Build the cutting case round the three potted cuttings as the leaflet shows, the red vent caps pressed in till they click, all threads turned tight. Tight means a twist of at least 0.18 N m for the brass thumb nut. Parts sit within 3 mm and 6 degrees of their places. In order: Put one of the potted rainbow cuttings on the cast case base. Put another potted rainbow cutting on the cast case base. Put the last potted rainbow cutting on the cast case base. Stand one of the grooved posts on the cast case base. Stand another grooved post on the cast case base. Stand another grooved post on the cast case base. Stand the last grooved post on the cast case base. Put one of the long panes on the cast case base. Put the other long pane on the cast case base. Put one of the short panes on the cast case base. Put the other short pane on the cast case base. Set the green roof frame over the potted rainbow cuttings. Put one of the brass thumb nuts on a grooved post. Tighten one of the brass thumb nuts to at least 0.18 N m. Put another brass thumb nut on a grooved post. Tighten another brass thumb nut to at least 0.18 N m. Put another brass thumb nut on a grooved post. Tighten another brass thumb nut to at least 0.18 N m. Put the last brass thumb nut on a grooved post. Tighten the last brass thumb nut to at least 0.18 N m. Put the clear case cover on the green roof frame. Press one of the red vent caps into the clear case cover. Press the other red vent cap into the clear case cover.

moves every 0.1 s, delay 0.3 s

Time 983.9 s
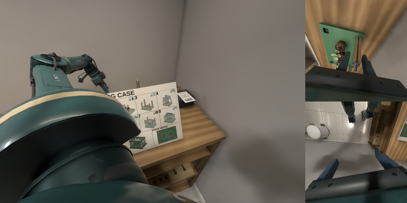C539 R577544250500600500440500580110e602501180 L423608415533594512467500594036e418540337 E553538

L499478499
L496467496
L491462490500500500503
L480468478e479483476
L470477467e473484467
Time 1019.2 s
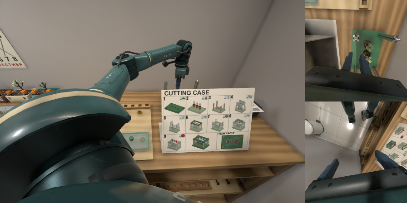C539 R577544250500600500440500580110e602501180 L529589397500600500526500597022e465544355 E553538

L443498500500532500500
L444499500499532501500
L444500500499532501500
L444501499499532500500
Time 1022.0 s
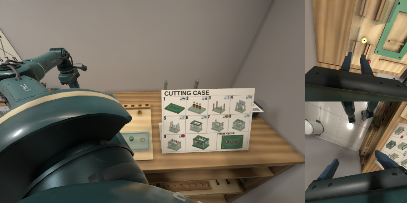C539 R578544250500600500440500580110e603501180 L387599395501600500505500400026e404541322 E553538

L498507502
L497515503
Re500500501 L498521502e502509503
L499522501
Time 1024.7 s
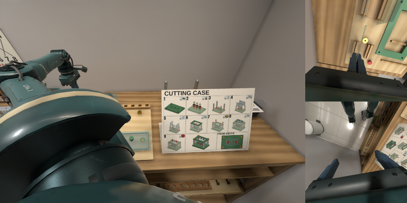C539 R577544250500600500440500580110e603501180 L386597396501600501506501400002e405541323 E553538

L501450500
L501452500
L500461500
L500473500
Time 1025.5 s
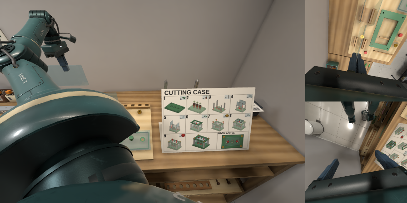C539 R577543250500600500440500580110e602501180 L386563396501600501505501400002e410530328 E553538

B503497495
B511491482
B521482465
B528475453
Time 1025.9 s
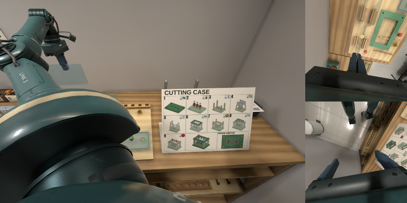C539 R578543250500600500440500580110e603501180 L386563396501600501506501400002e411530328 E553538

B529472450
B525477457
B516486473
L496501499500500499500 B508495487
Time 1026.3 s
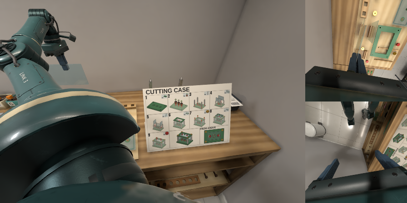C539 R577543250500600500440500580110e602501180 L385563396501600501505501400002e410530328 E553538

B511498485
B523496470
B538491452
B549487439
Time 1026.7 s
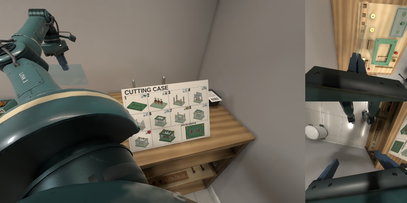C539 R578543250500600500440500580110e603501180 L385563396502600501506501400002e411530328 E553538

B554485431
B555485430
B551487434
B544489444
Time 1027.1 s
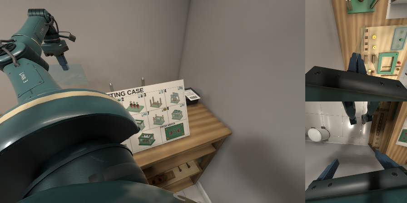C539 R577543250500600500440500580110e602501180 L386563396501600501505501400002e410530328 E553538

B532492458
B519495476
hold
hold
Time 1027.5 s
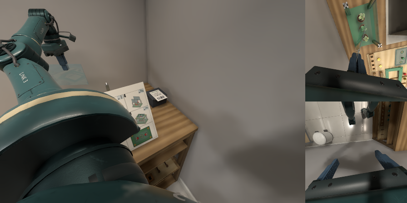C539 R577543250499600500440500580110e601501180 L385563395501600501505501400002e407530327 E553538

hold
hold
hold
hold
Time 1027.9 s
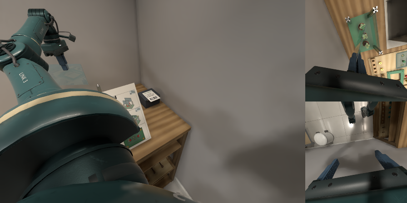C539 R578543250500600500440500580110e603501180 L386563396502600501505501400002e411530328 E553538

hold
hold
hold
L504502503500492500500
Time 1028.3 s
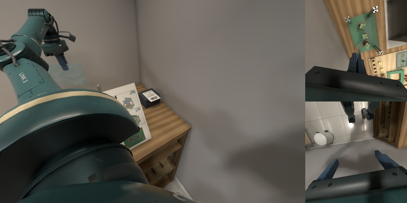C539 R578543250500600500440500580110e602501180 L385563396501600501505501400002e410530328 E553538

L507505506500484500500
L509507508500480501500
L510507508500479501500
L510507508500478501500
L510507507500478500500
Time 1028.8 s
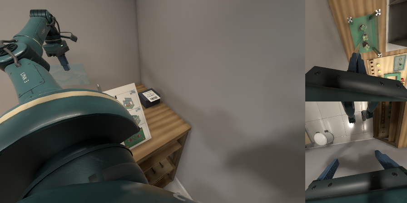C539 R577543250500600500440500580110e602501180 L387564397501600501520501402002e411531329 E553538

L507509505500483500500
L505510504500490500500
L502507502500495500500
hold
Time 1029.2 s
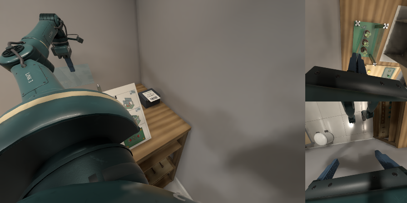C539 R577543250500600500440500580110e602501180 L391567400501600501549500413002e412533331 E553538

hold
hold
hold
hold
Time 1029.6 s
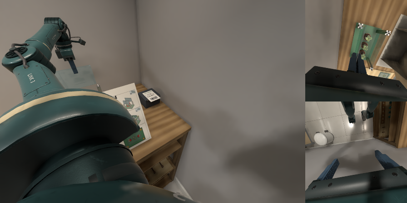C539 R577543250500600500440500580110e602501180 L392570401501600500554500416002e412533331 E553538

L499499500
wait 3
L500503500500500501500
L500507500
L499509500501500501500
L500509500501500501500
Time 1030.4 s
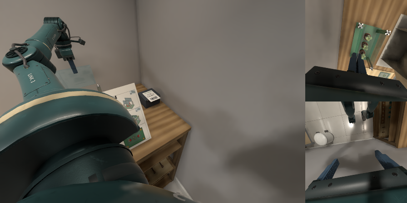C539 R577543250500600500440500580110e602501180 L392570401500600500554500416002e412533331 E553538

L500508500
L500506500
L500505500
L500504500
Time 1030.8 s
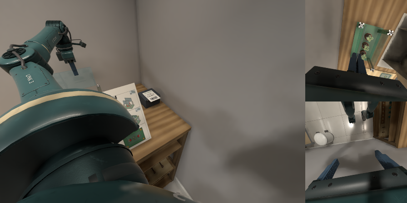C539 R577543250500600500440500580110e602501180 L392574401499600501554502416002e411534329 E553538

L500504500
L500504500
hold
hold
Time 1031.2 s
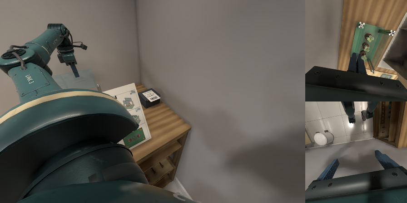C539 R577543250500600500440500580110e602501180 L392576401499600501554502416002e410534329 E553538

hold
L500508499
L500518499
L500525500e496508495
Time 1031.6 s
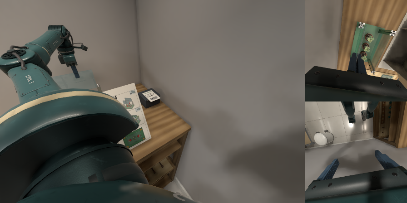C539 R577543250500600500440500580110e602501180 L392577401499600501554502416002e410534329 E553538

L500527501e497509496
L500528500e498507498
L500529500
L500529500
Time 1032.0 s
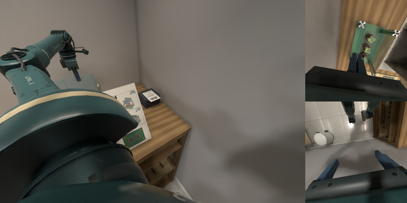C539 R577543250500600500440500580110e603501180 L392585401499600501554502416002e408537328 E553538

L500527501
L500526500
L500523500501500501500
L500517500
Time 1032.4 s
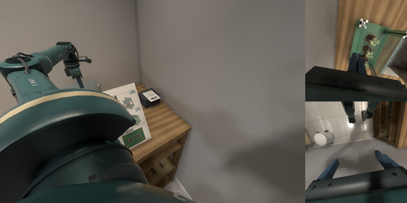C539 R577543250500600500440500580110e602501180 L392597401499600501555501416002e409539328 E553538

L499512500
hold
hold
hold
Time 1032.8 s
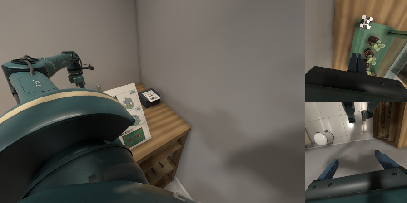C539 R577543250500600500440500580110e602501180 L392606401499600501555502416002e409540328 E553538

L499500500500500501520
hold
hold
hold
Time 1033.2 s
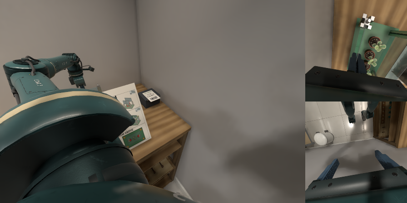C539 R577543250500600500440500580110e602501180 L392606401499600501555502416005e409540328 E553538

hold
hold
hold
hold
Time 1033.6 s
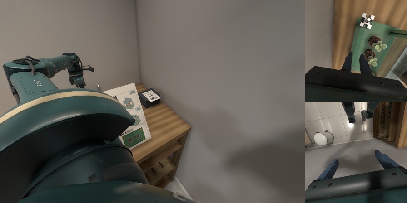C539 R577543250500600500440500580110e602501180 L392606401498600501555502416022e409540328 E553538

L500494500
L500486500
L500480500
L501476500
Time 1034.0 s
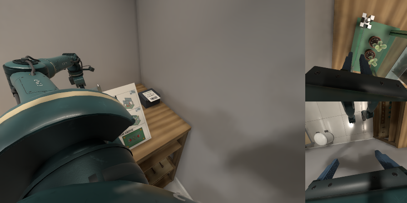C539 R577543250500600500440500580110e602501180 L392606401498600501555502416022e409540328 E553538

L500471500e499497500
L500468500e499498499
L500472500
L500479500
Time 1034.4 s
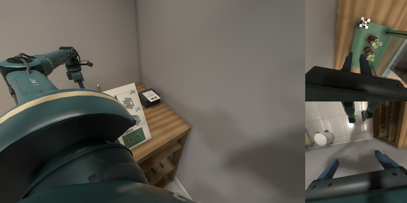C539 R578543250500600500440500580110e602501180 L392595401498600502555502416022e408538327 E553538

L500490500
hold
hold
hold
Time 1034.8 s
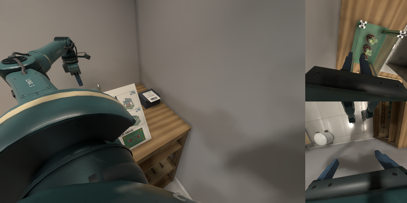C539 R577544250500600500440500580110e603501180 L392587401498600502555502416022e408538327 E553538

hold
B500500501
B498500510
B495501527
B491502545
L497500500500500499500 B489502558
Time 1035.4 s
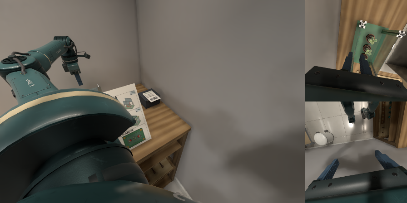C539 R577544250500600500440500580110e602501180 L392587401498600501554502416022e408538327 E553538

B488502564
B489502562
B490502553
B493501538
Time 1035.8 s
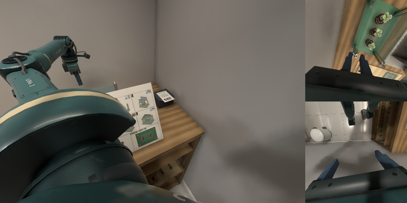C539 R578544250500600500440500580110e603501180 L392587401499600501555502416022e409538327 E553538

L501500500 B497501519
B498501512
B497502522
B493503541
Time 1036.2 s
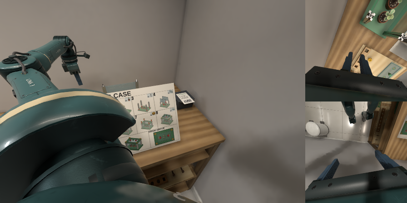C539 R578544250500600500440500580110e603501180 L392587401499600502554502416022e409538327 E553538

B491505556
B489506563
B489505562
B490504554
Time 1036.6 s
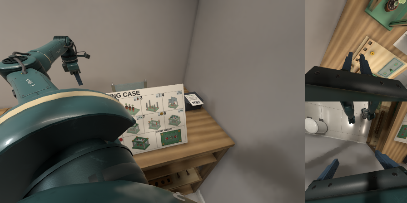C539 R577544250500600500440500580110e602501180 L392587401499600501554502416022e408538327 E553538

B493503540
B497502521
hold
hold
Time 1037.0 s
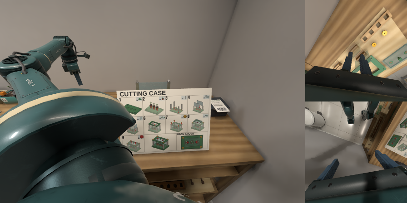C539 R578544250500600500440500580110e603501180 L392587401499600502555502416022e409538328 E553538

hold
hold
hold
hold
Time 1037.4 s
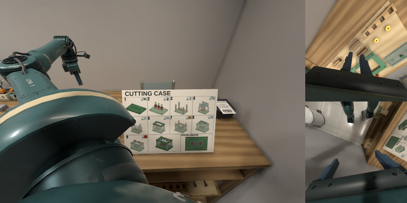C539 R577544250500600500440500580110e602501180 L392587401499600502554502416022e408538327 E553538

hold
hold
L497503494500505500504
L493506486500511500500
L487511476500518499500
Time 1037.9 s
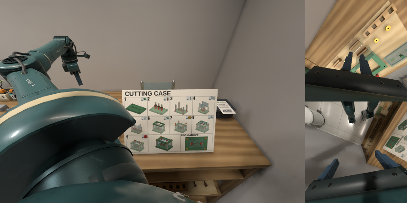C539 R577544250500600500440500580110e603501180 L392587401499600501554502416022e408538327 E553538

L484515469499523498500
L483518466499526498500
L484518467499525499500
L488516474499519499500e488507476
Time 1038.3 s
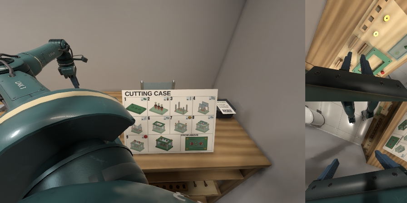C539 R577544250500600500440500580110e603501180 L387592393500600502534501406026e402537318 E553538

L492513483499513499500
L497508492
L499503497500502500500
L500500500
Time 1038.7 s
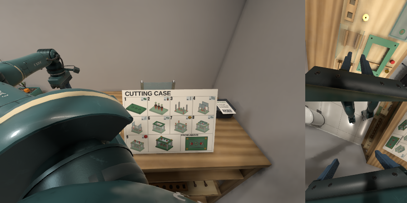C539 R578544250500600500440500580110e603501180 L382598382502600501506501400026e396539308 E553538

hold
hold
Le499509500
Le500517500
Re500503500 L500500500e500522500
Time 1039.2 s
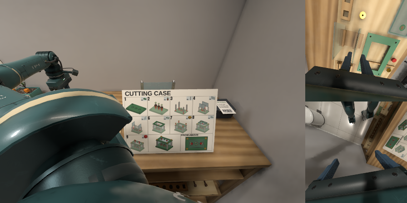C539 R577544250500600500440500580110e602501180 L382599381502600501504501400026e396540307 E553538

Le501522501
Le502521502
L500500500e504523503
Le505523504
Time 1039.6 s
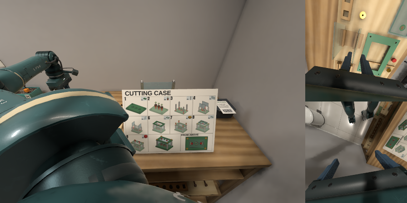C539 R577543250500600500440500580110e603501180 L382599381502600501504501400026e396547307 E553538

Le506522505
Le506520505
hold
hold
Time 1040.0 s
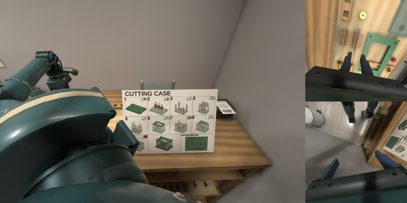C539 R578544250500600500440500580110e603502180 L382599381502600501504501400026e398557309 E553538

hold
L501508500
L502516500e498499495
L502521499500501500500e498501495
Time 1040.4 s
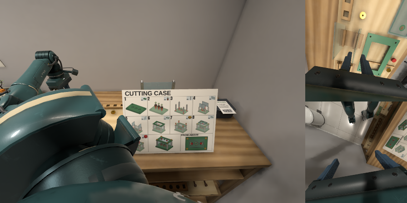C539 R577543250500600500440500580110e603501180 L382599381502600501504501400026e399559310 E553538

L501522499e500505496
L500519500
L500514500
L500507500
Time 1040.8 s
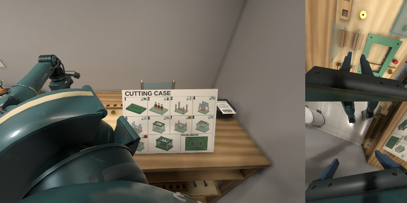C539 R577544250500600500440500580110e603501180 L383606381501600501503501400026e399561308 E553538

hold
L500500500
L500500500500500500474
hold
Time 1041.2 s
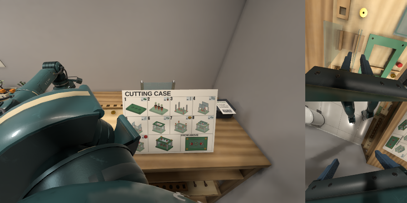C539 R577544250500600500440500580110e603502180 L383611381501600501503501400026e399562308 E553538

hold
hold
hold
hold
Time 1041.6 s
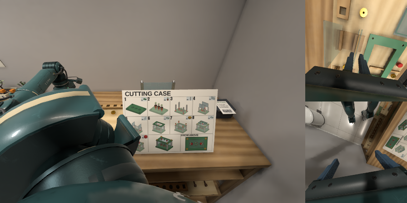C539 R577544250500600500440500580110e603502180 L383611381502600501503501400007e399562308 E553538

hold
hold
L500491499
L500483499
L501476499
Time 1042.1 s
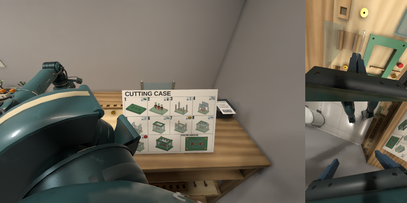C539 R577544250500600500440500580110e603502180 L383611381501600501503501400002e399562308 E553538

L502473499
L508465502500497500500e497481503
L517459506500495500500e497471504
L530460511500491500500e500472509
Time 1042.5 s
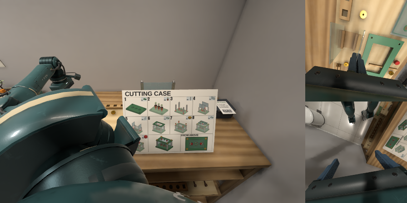C539 R577544250500600500440500580110e603502180 L383602381501600501503501400002e398558308 E553538

L541466514500488500500e505483515
L548473517500486500500e509492519
L551479519500485500500e512496522
L553484519500484500500
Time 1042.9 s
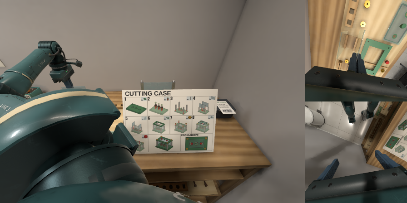C539 R577544250500600500440500580110e603502180 L394586385501600501515501401002e398549312 E553538

L554486519500483499500
L554488518500483499500
L554490518500483500500
L555491517500484500500
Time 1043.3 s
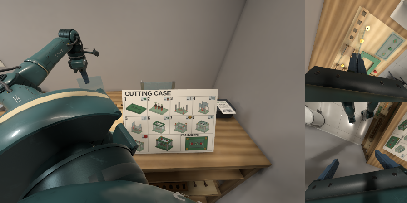C539 R577544250500600500440500580110e603502180 L415578392501600501537501407002e404546321 E553538

L556490516500483499500
L556490515500483499500
L556490513500483500500
L556491511500483500500
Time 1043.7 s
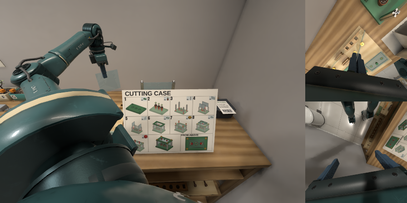C539 R577544250500600500440500580110e603501180 L438574399501600501558500418002e413543333 E553538

L556491510500483500500
L557490509500484500500
L557490508501484500500e537491519
L557490506501483500500e538489517
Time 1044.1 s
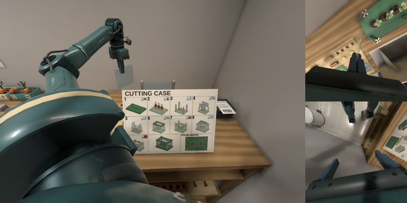C539 R577544250500600500440500580110e603501180 L461570404501600500576499435002e426541343 E553538

L557490505500483499500
L558490503500483499500
L558491502500484500500
L558492501501484500500
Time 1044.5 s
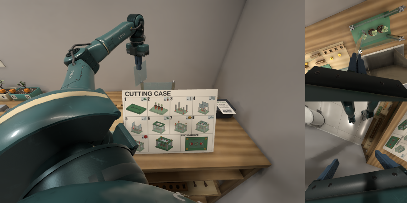C539 R578543250500600500440500580110e603501180 L485565407501600500589499455002e443537351 E553538

L558493501501483500500
L558495501500483500500
L557499501500484500500
L554507501501485500500
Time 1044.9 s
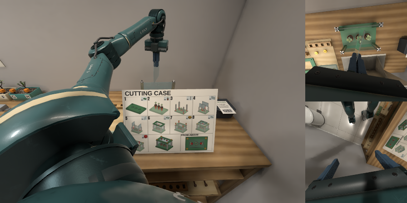C539 R577543250500600500440500580110e603501180 L509562408501600500597499477002e462533355 E553538

L548515501501486500500
L531521500500491500500
L514522500500496500500
L502514501
